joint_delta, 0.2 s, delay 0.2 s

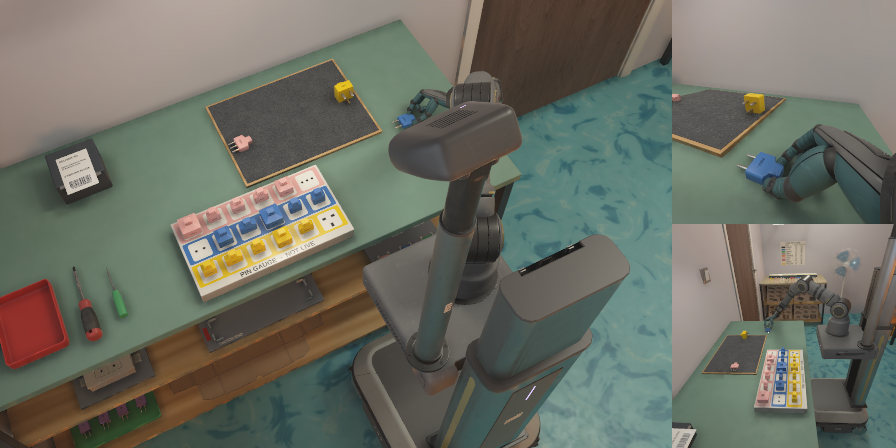R joints 26 57 -16 84 83 67 -75, 530 -146 11, 1 70 -72, 100 0 1, 10, tips 14 23 105, 13 55 106, 5 36 62. Torso joints 486. Base. Camera -456 517 1415, 48 -21 -85, -44 -90 -3

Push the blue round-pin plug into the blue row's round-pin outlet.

R500501501501501499498490t500521493i503480493m500500498 B500500500
